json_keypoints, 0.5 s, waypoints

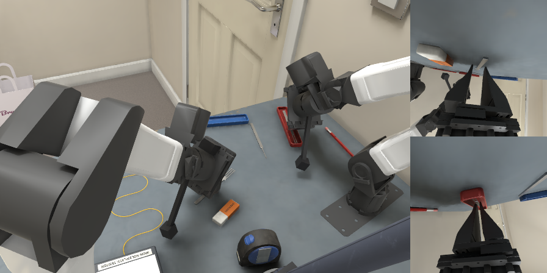R 305 -333 17, 62 -36 -69, 51 86 1, 6. L 262 -52 13, 18 -71 -69, 97 24 1, 24. Camera -110 247 583, 60 -44 -67, -57 -82 3
{"right": {"points": [230.1, -289.8, 100.4, 298.4, -344.0, 16.9, 311.6, -321.8, 17.3]}, "left": {"points": [241.1, 32.8, 95.3, 283.7, -46.8, 13.3, 241.1, -57.1, 12.9]}}

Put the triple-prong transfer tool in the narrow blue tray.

{"right": {"points": [232.8, -289.7, 99.0, 304.0, -341.5, 16.9, 314.2, -324.4, 17.3]}, "left": {"points": [240.2, 31.4, 94.3, 270.4, -52.2, 13.0, 250.9, -56.8, 13.0]}}
